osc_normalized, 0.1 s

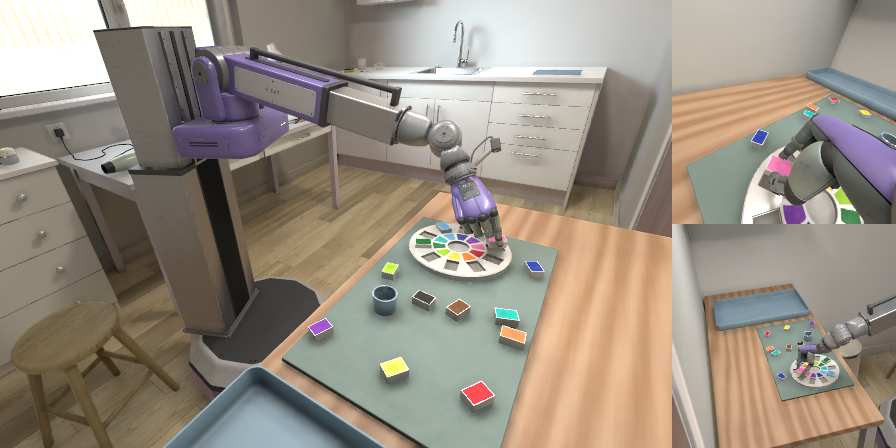R 751 -294 858, 45 5 -89, 9 -100 -1, 3, tips 15 30 122, 16 64 122, 7 32 71, -8 28 64, -17 31 57. Base. Camera 587 -959 1245, -22 85 -48, 97 22 -6

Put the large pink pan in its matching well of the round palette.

[0.001, 0.011, -0.018, -0.004, 0.001, -0.012, 1.00, 0.000, 0.000, 0.000, 0.000, 0.000, 0.000, 0.000, 0.000, 0.000, 0.000, 0.000, 0.000, 0.000, 0.000, 0.000, 0.000, 0.000, 0.000]
